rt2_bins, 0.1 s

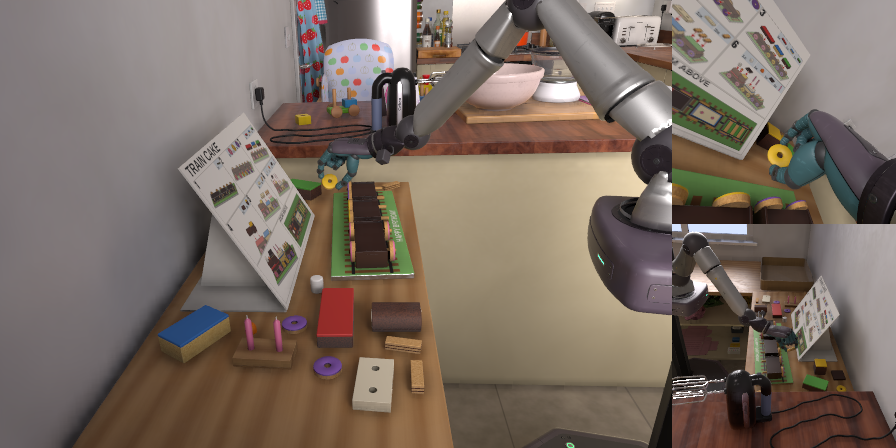R 693 -270 98, 50 -14 -86, 86 0 51, 22, tips 15 19 124, 15 67 125, 7 44 69, -10 41 61, -22 40 55. Base. Camera 355 858 494, 26 -88 -40, -96 -26 -4

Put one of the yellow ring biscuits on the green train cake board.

0 122 129 130 117 126 139 237 128 128 128 128 128 128 128 128 128 128 128 128 128 128 128 128 128 128
